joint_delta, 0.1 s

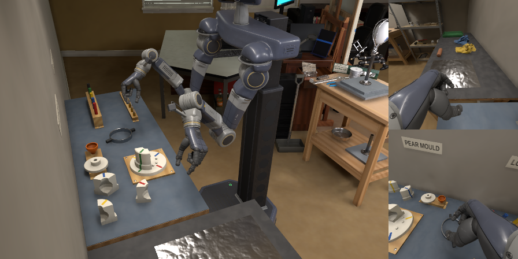R joints 2 26 11 114 25 -98 12, 499 -160 188, 8 48 -87, 100 -5 6, 15, tips 15 26 124, 15 68 125, 6 43 74, -10 40 66, -22 39 59. L joints -20 25 32 117 -54 -97 79, 443 394 184, 52 18 -83, 30 -95 -2, 30, tips 15 -16 124, 15 -78 125, 6 -44 74, -10 -41 66, -21 -39 60. Torso joints 577. Base. Camera 734 1225 885, -31 -79 -53, -93 37 -1

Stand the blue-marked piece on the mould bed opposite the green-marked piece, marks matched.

R500500500500500500500501t499499500i500500500m500500500r499500499l501500500 L478533474425486510534501t500500500i500500500m501500500r500500500l500500499 B500500500
